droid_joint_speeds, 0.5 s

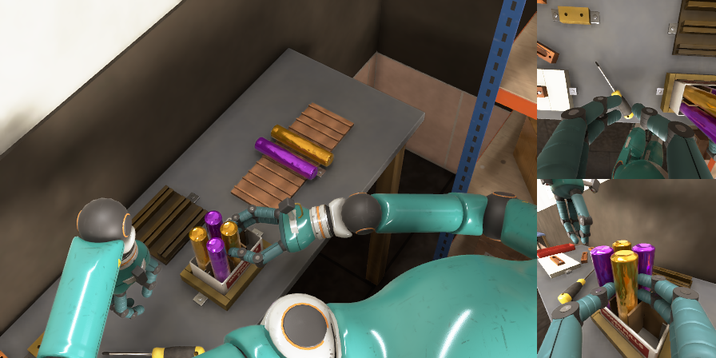R joints 73 15 -56 110 34 -38 105, 368 281 116, 14 97 -21, 99 -15 0, 27, tips 0 -22 145, 12 22 146, -12 21 146. L joints 120 137 -85 131 -71 94 -30, 277 460 158, 0 1 -100, 64 -77 -1, 13, tips 0 16 146, 12 -15 146, -12 -14 147. Torso joints 386. Base. Camera -278 298 1190, 58 -8 -81, -22 -97 -6

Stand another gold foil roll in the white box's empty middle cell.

[0.00, 0.00, 0.00, 0.00, 0.00, 0.00, 0.00, 0.70, 0.000, -0.020, 0.004, 0.000, 0.018, 0.002, 0.000, 0.017, 0.002, 0.00, 0.00, 0.00, 0.00, 0.00, 0.00, 0.00, 0.89, 0.000, 0.000, 0.000, 0.000, 0.000, 0.000, 0.000, 0.000, 0.000, 0.000, 0.000, 0.000, 0.000]
